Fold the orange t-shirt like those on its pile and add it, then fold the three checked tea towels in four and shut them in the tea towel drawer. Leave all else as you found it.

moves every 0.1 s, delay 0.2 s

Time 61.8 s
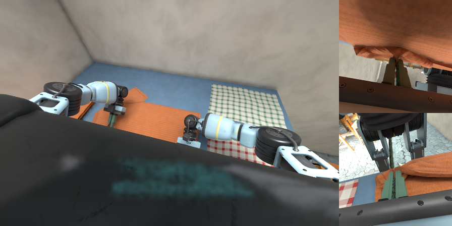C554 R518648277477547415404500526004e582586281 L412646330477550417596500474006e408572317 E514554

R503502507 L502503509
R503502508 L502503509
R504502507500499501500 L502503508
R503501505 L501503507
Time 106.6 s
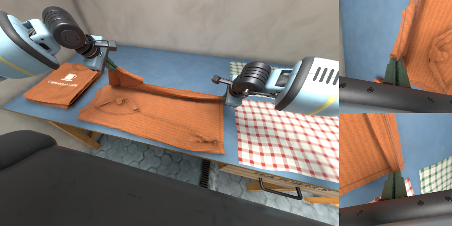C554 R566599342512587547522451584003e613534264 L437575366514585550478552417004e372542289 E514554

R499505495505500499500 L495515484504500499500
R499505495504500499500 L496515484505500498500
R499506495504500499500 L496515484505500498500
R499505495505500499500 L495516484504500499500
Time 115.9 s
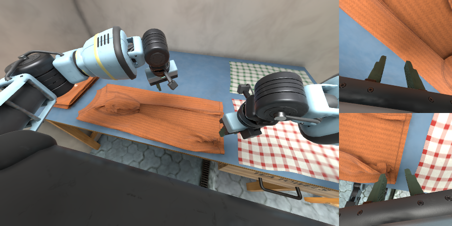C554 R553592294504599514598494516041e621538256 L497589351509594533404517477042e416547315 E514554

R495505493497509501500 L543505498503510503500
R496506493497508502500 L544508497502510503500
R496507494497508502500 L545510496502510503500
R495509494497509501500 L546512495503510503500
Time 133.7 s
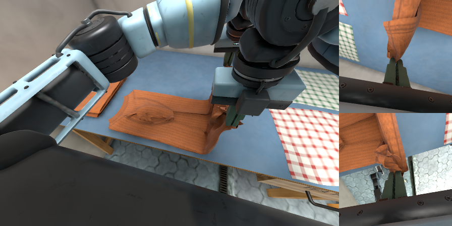C554 R538558285516599496595484475002e603511266 L553558348524590535405516525003e468528310 E514554

R508500498 L507500497 B500507500
R506500497 L506500497 B500506500
R505500498 L505500499 B500505500
R504500499 L504500500500499500500 B500504500
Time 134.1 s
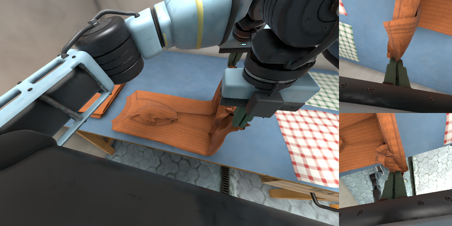C554 R542558284516599496595483475002e606511264 L557558347524591535404516525003e472528308 E514554

B500503500
R501500500 L501500499
hold
hold
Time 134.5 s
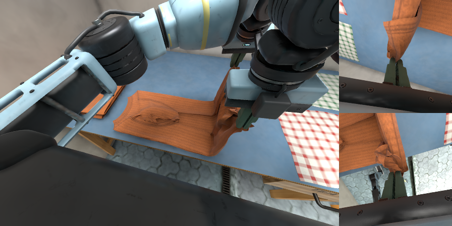C554 R544558283516599496595483475002e607512263 L558558347524591535404516524003e474528307 E514554

hold
hold
hold
hold
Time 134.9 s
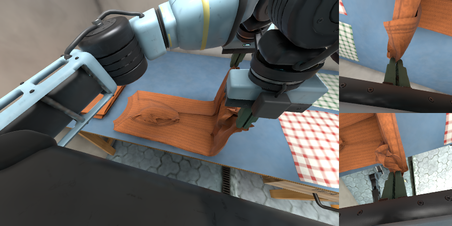C554 R544558283516599496595483475002e607512263 L558558347524591535404516524003e474528307 E514554

hold
R495495501e494490500 L495495501500500499500
R489490502500500499500e488480500 L490490502
R483485504500500498500e481479504 L484485503500500498500
R480483505499500498500e477484508 L480483504499500497500
R478482505499500498500 L478482506499500497500
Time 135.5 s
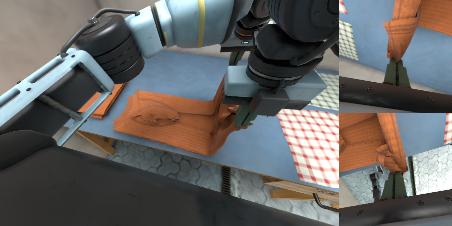C554 R542556284516599496595483475002e605508263 L556556347524590535404516524003e471527308 E514554

R477482505500500497500 L478482506500500498500
R477481505500500497500 L478481505500500498500
R477481505500500498500 L477481505499500497500
R477484506499500498500 L477484506
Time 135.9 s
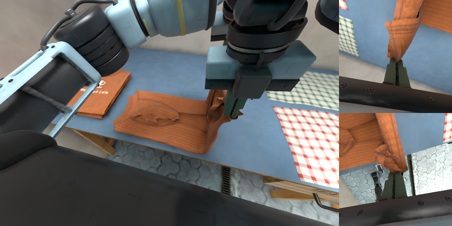C554 R533548286520598495595479475002e594501267 L547548349528589535405520524003e462525312 E514554

R476489506499500498500 L477488507499500498500
R478500506499500497500 L478499506499500497500
R479510505499499496500 L479510506499500496500
R480519505499499495500 L480519506499500496500
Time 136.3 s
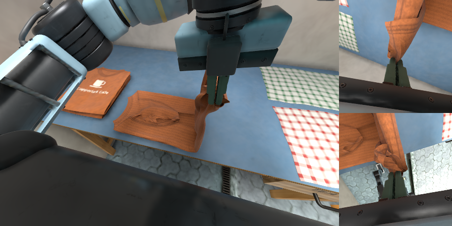C554 R523542289523597494594476475002e582497270 L538541352531589534406524524003e453524314 E514554

R480523505499500496500 L480522506499500496500
R480523505499500496500 L480523505498500495500
R480521505499500496500 L480521505498500495500
R479520505500500496500e472503505 L480520505499500496500e471515501
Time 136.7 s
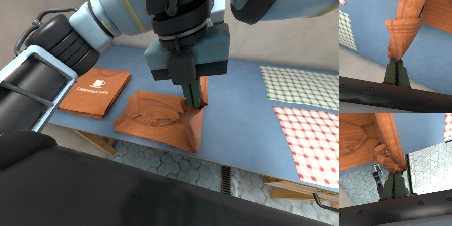C554 R514548291529595492592470476002e571499274 L529548354536587533407529524003e441531317 E514554

R480519504500500496500e471496500 L481519505499500496500
R485515503499500497500e476497499 L485515503499500497500
R490510502499500498500 L489510502499501498500
R495505501500500499500 L495505501
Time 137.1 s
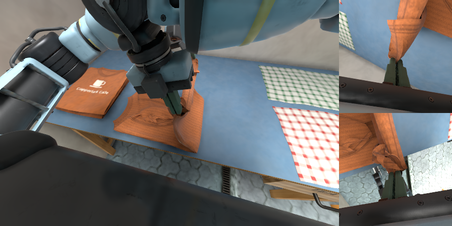C554 R505557293535593491590464477002e559501277 L520557356542585531410536523003e429538317 E514554

hold
hold
hold
hold
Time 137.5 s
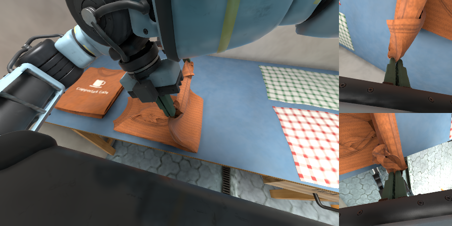C554 R502560294537592491589462477002e554501277 L517559357544585530411538524003e425541317 E514554

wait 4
R501500500 L501500500
R502500500 L502500500 B500501500
R503500499 L503500500 B500503500
R503500499 L503500499 B500504500
R504500499 L504500499 B500505500
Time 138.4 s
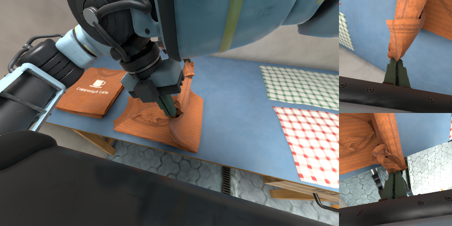C554 R503559294537593491590462477002e555501277 L518559357544585530410538524003e426541317 E514554

R506500499 L506500498 B500506500
R508500498 L508500498 B500508500
R508500498 L508500498 B500509500
R508500497 L508500497 B501509500
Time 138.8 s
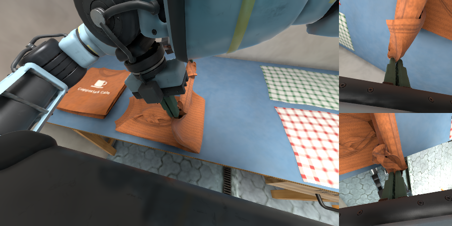C554 R505560293537593491590462477002e557500277 L520559356544585530410538523003e428541317 E514554

R510500497 L510500497 B501510500
R512500497 L512500497 B500511500
R512500497 L512500497 B500512500
R512499496 L511499496 B500513500
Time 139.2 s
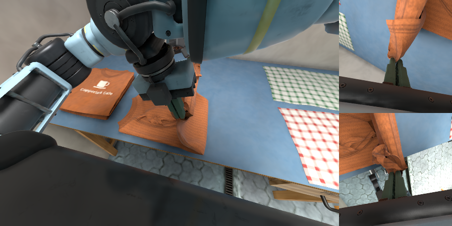C554 R509560292537593491590462477002e561500276 L524559355544585530410538524003e431540317 E514554

R513499497 L513500496 B500514500
R514500497 L514500496 B500515500
R515500496 L515500496 B501516500
R515500496 L515500495 B501516500
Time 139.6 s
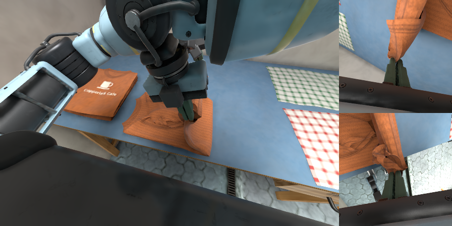C554 R515559291537593491590462477002e567499275 L530559353544585530410538524003e436540317 E514554

R515500496 L515500496 B501516500
R516500495 L516500496 B500516500
R517500495 L517499495 B500517500
R517500496 L516499495 B500517500
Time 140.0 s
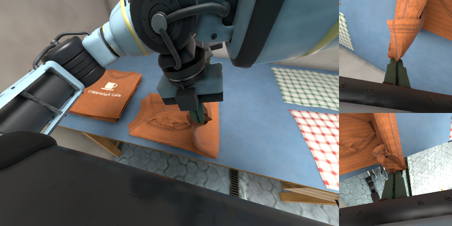C554 R521560289537593491590462477002e574499274 L536559351544585530410538523003e442539317 E514554

R516499496 L516500495 B501517500
R516500496 L516501496 B501517500
R517500496 L517500495 B500517500
R517500495 L517499495 B500517500
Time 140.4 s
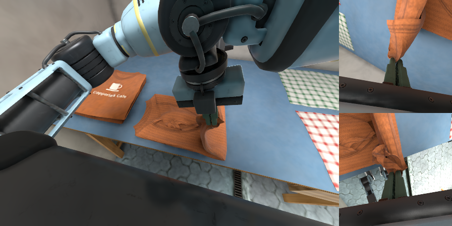C554 R528559287537593491590462477002e581499272 L543559349544585530410538523003e449538316 E514554

R516499494 L516499495 B500517500
R516500496 L516500496 B501517500
R516500497 L515501496 B501517500
R515500496 L515500496 B500516500
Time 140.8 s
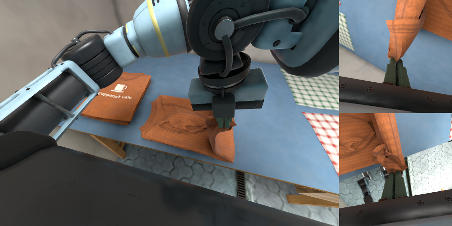C554 R535559285537593491590462477002e588499269 L550559347544585530410538523003e456538315 E514554

R514500495e512497492 L515500495 B500515500
R514499495 L514499495 B500514500
R514499497 L513500496 B501514500
R513500498 L512501497 B501513500
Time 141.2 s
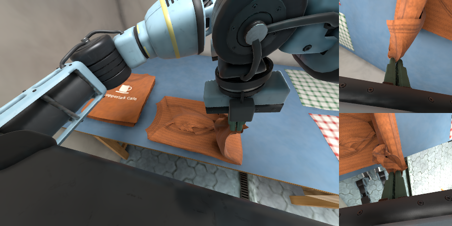C554 R542560283537592490590462477002e594499266 L557559345544585530410538524003e462537313 E514554

R512500497 L512500497 B500512500
R511500496 L512499497 B500512500
R510500496 L510499496 B500511500
R509500498 L508500497 B500510500
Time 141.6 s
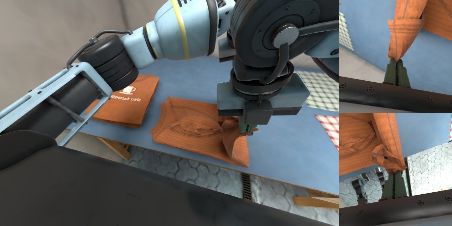C554 R547560281537593490590462477002e599499263 L562559344544585530410538523003e467536311 E514554

R509500499 L508501499 B500508500
R508500498 L508500498 B500507500
R506500498 L507500497 B500506500
R505500498 L505500498 B500505500
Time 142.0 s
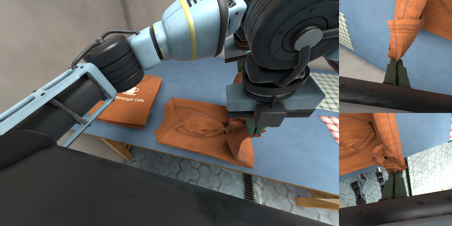C554 R551560280537593490590462477002e603500261 L566559343544585530410538523003e470535310 E514554

R503500499 L503500500 B501504500
R503500500 L503500500 B501503500
R502500500
hold
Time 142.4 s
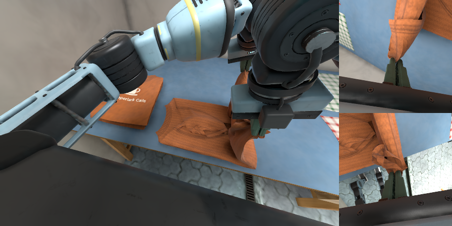C554 R553560280537593490590462477002e604501260 L568559343544585530410538523003e472535309 E514554

L500499499
hold
hold
hold
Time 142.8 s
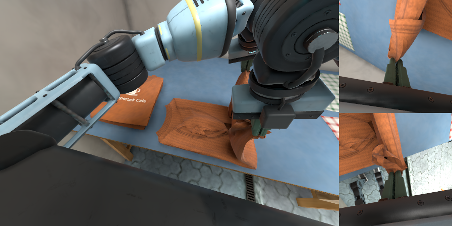C554 R553560280537593490590462477002e604501259 L568559342544585530410538523003e473535309 E514554

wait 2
R501495500 L501495500
R501489500500500499500 L501489500500500499500
R502483499500500498500 L502483499500500498500
R502480499499500498500 L502480499500500498500
R502478499499500498500 L503478499500500498500
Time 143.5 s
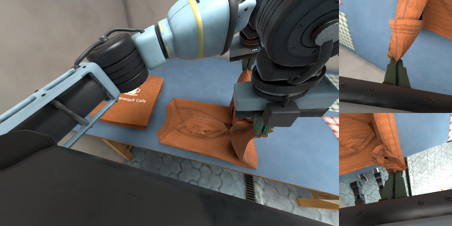C554 R553558280537592490589462477002e604500259 L568557342544585530411538523003e473534308 E514554

R503479499499500497500 L503479500500500498500
R502483499 L502483500499500498500
R501488500 L501488499
R501494500500500499500
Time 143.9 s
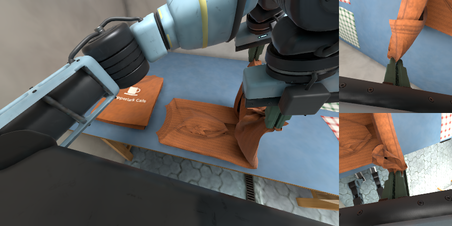C554 R554549279540591489588459477002e603496257 L569548342547583530412541523003e474530307 E514554

L500498500
R500500500 L500500501
hold
hold
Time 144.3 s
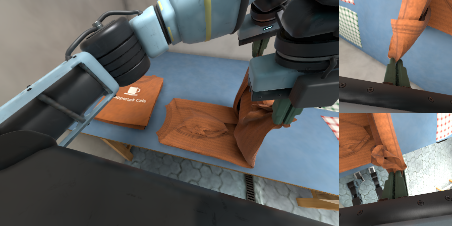C554 R555546279541591489588458477002e603494256 L570545342547583529412542523003e475528307 E514554

hold
hold
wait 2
R494495502 L494496502
R488490503 L488492503
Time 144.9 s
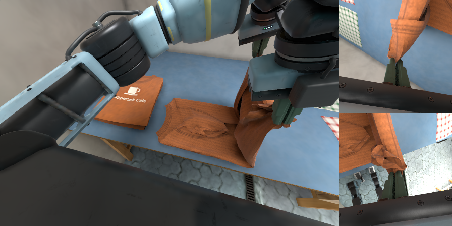C554 R555546279541591489588458477002e603494256 L570545342547583529412542523003e475528307 E514554

R482490504 L483492505501499499500
R480494505 L480496505
R481502505 L480503505500500499500
R482510505 L482509505
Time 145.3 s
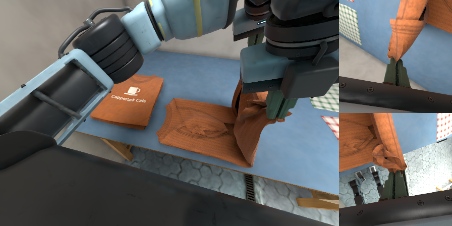C554 R549542281541591489588458477002e599493258 L564543343548582530412542523003e471528309 E514554

R482517505500500499500 L483516505499500499500
R483521504 L483521505
R483525504499500499500 L483525505e478517507
R484528504e485514517 L484526504500500499500e478517507
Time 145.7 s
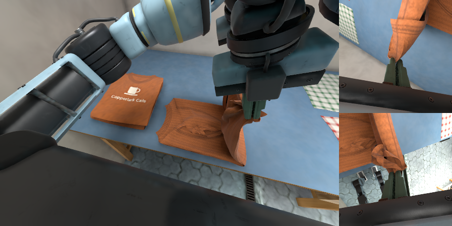C554 R541547283542590489587457477002e591493263 L556547345549582530413544522003e462532313 E514554

R484529504500501499500 L485527504e478519505
R484529504 L485529504499500499500e479521504
R484526504500500499500 L485525504
R484525503 L483524504
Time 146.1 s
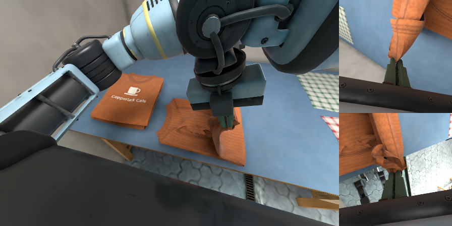C554 R534559285543589488586455477002e584499270 L550559347550581530413545522003e453540316 E514554

R483523504 L483522504500501499500
R483523504 L483523505
R483522504 L483522505
R483522504500500499500 L483522504
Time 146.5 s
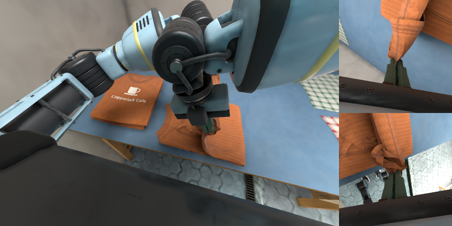C554 R527570286544589488586455477002e577504276 L542569349551581529414546523003e444548317 E514554

R483522504 L484523504499500499500
R483522504 L484523505
R484523504 L484523504
R485523503 L485523504
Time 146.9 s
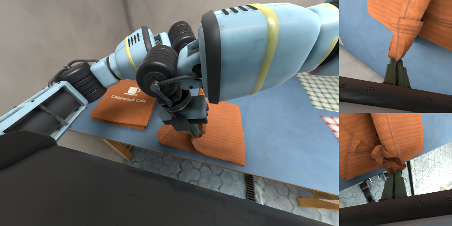C554 R520579288545589488586454477002e568509280 L535579351552581529415547522003e436554316 E514554

R486524503 L486524504
R487524503 L487525504
R487525503 L488525503
R488525503 L488525503
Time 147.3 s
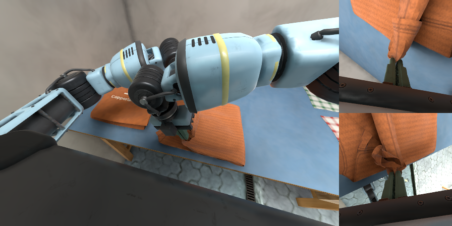C554 R514590290545589488586454477002e561516283 L529589353552581529415547522003e430560315 E514554

R489525503 L489526503
R490525503e488521504 L490525503
R492520502e492522503 L492521502e491507496
R495514501e496517502 L494514501
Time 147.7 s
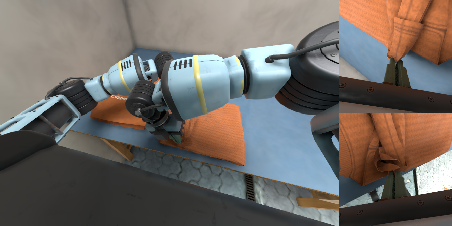C554 R509600291545589488586454477002e555523285 L524600354552581529415547522003e425565313 E514554

R497507501e498509501 L497506501
R499503500
hold
hold
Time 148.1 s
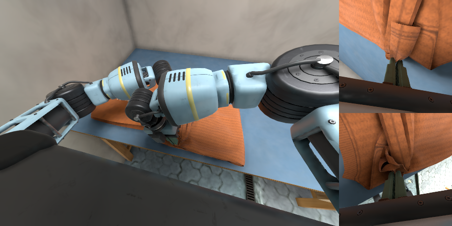C554 R507606292545589488586454477002e552530286 L522606355552581529415547522003e422568312 E514554

hold
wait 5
R500500500500500500527 L500499500500500500526
R498498500 L498498501
R496496501500499502524 L496496501501500501527
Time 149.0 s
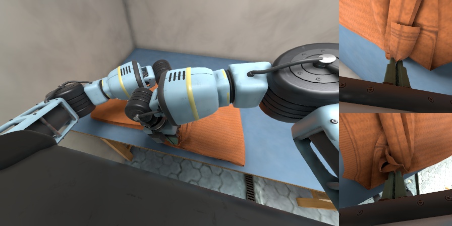C554 R507605292545589488586454477002e553530286 L522605355552581529415547522003e422568312 E514554

R495494502501499504500 L495494501501500502500
R496493501501500505500 L496493501501500503500
R497493501501500505500 L497493501501500504500
R497492501501500505504 L497493501501500505504
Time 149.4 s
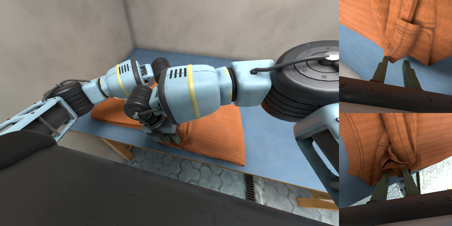C554 R505604292541590489588457478032e553529285 L520603355550581529414545523032e422567312 E514554

R498491501501500504500 L498491501501500504500
R499490500501500504500 L499490500501500504500
R501487500502500505500 L501487499501500505500
R504483499504500506506 L504482498501500507506
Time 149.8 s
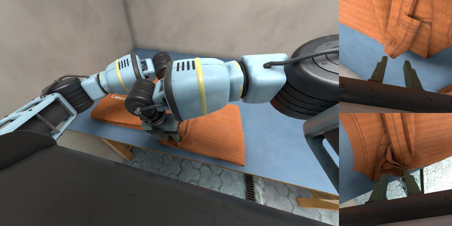C554 R504600293535593491590463477036e556527285 L519600355545584531411539523036e423564313 E514554

R508478498505500507500 L507477497502500510500
R511476497506499508500 L510475495502500512500
R513481497507499508500 L512482493502500512500
R515490497507499508500 L514491492502500511500
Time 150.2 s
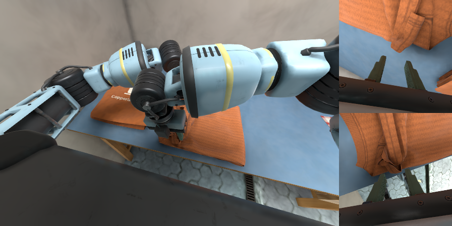C554 R506592292526596497593474475042e564523284 L521591354535588533407528524042e428558315 E514554

R517497497507499506500 L517497491501500509500
R520500497507499505503 L520499490501500507503
R523502496507500504500 L522502488501500506500
R525503496508500504500 L523503487501500505500
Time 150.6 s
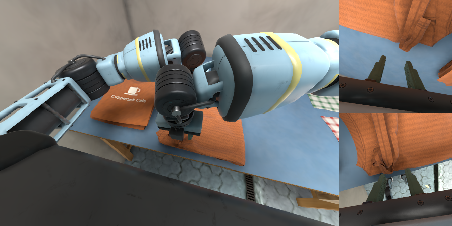C554 R513588290516598508596487475043e577518281 L528588351521591534404513525043e440551317 E514554

R526506495508499504500 L525506485501500506500
R527507494507499504500 L526508485501500506500
R523507495506500503500 L523507487501500505500
R516506497504500502500 L516506491501500503500
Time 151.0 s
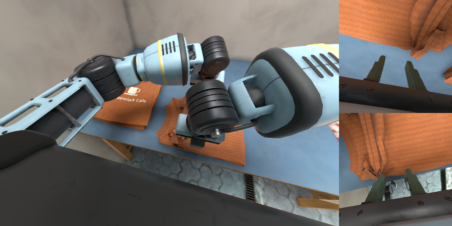C554 R524590288509598520597496475045e591518276 L538590345513592536403504525045e454549315 E514554

R508504499502500501500 L508503495
hold
hold
hold
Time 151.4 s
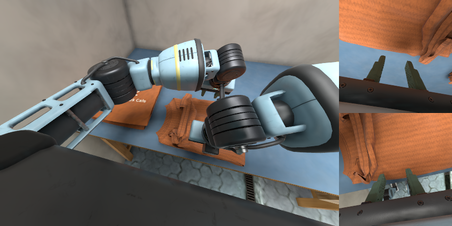C554 R530592287506597525597500475045e600520272 L544592341510592537403500525045e463549312 E514554

hold
B500496500
B500490500
B499483500
B499477500
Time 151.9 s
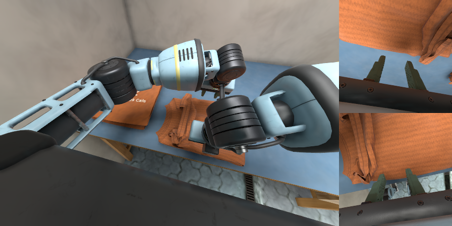C554 R530592287507597525597500475045e600520272 L544592341510592537403501525045e463549312 E514554

B499472500
B499469500
B498467500
B498466499
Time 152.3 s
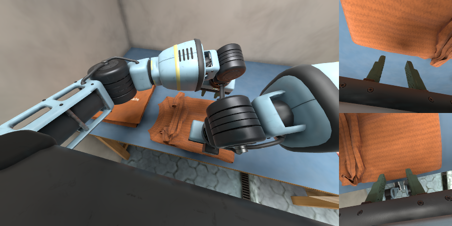C554 R530592287507597525597500475045e598520272 L544592341510592537403501525045e461549313 E514554

B498466499
B499468500
B499472500
B499478500
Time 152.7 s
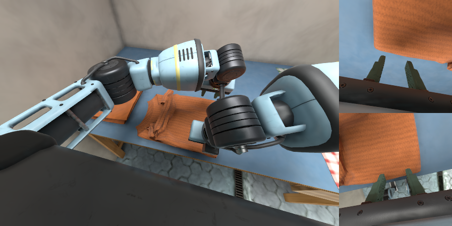C554 R529592287507597525597500475045e598520272 L544592341510592537403500525045e461549313 E514554

B499484500
B500490500
hold
hold
